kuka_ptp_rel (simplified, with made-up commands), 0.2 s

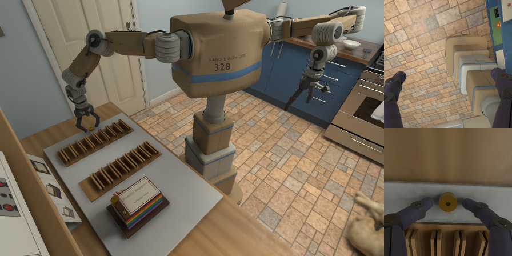R joints 89 136 -145 65 -38 21 -79, -218 -652 29, -1 0 -100, -31 95 0, 42, tips 0 -30 146, 0 29 147. L joints 112 33 -99 121 -83 19 -92, 321 218 266, -3 -1 -100, 0 -100 1, 126, tips 0 72 146, 0 -71 147. Torso joints 654. Base. Camera 759 -580 786, -65 37 -67, 47 88 4

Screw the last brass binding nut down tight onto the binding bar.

R: PTP_REL {A1 0.31, A2 -0.04, A3 -0.27, A4 -0.20, A5 0.07, A6 -0.04, A7 -0.05}
R: GRIP(42.0)
